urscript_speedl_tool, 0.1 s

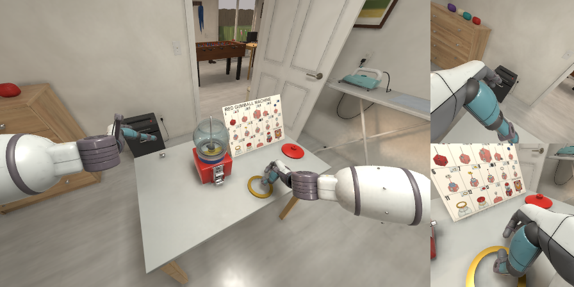R 250 608 442, -44 86 26, 49 -1 87, 17, tips 24 31 133, 26 83 135, 8 54 93. L -327 378 494, 35 57 74, 90 0 -43, 119, tips 22 14 152, 30 -130 153, 5 -131 154. Base. Head 0 41. Camera 1378, 0 66 75, 100 0 0

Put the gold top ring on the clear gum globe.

speedl(in_tool([-0.025, -0.008, 0.085, -0.02, -0.04, -0.01]), a=5) # right
rq_move(219) # right
set_thumb([0.000, 0.000, 0.000]) # right
set_index([0.000, 0.000, 0.000]) # right
set_middle([0.000, 0.000, 0.000]) # right
speedl(in_tool([0.000, 0.000, 0.000, 0.00, 0.00, 0.00]), a=5) # left
rq_move(0) # left
set_thumb([0.000, 0.000, 0.000]) # left
set_index([0.000, 0.000, 0.000]) # left
set_middle([0.000, 0.000, 0.000]) # left
set_base([0.000, 0.000, 0.00])
set_head([0.00, 0.00])
